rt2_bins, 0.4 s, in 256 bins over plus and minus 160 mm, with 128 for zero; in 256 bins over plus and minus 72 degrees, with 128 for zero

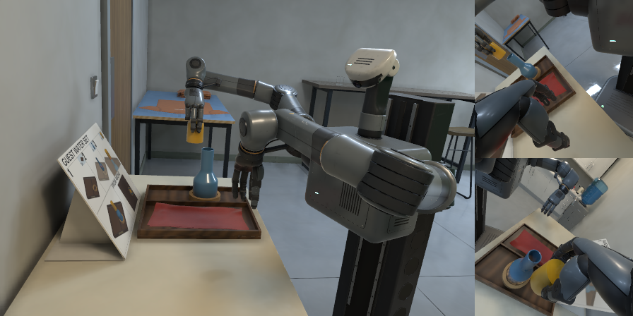R 313 -537 263, 1 -1 -100, 41 91 -1, 49, tips 16 13 124, 26 78 125, 6 79 125, -13 42 56. L 346 -91 169, 5 17 -98, 35 92 18, 73, tips 17 -2 124, 28 -91 125, 6 -92 124, -17 -91 121. Base. Camera 850 667 543, -49 -82 -28, -87 49 9

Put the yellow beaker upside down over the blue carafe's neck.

0 115 171 128 128 128 144 162 128 128 128 128 128 128 128 128 128 128 128 128 128 128 128 128 128 128 62 128 128 128 128 128 128 128 128 128 128 128 128 128 128 128
